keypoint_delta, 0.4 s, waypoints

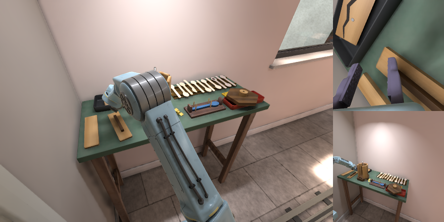R -252 488 661, -19 76 62, 86 44 -26, 44. Base. Head -21 38. Camera 1593, 0 61 79, 100 0 0

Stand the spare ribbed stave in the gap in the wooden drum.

R545493427461512459480476535 B500500500 E501500
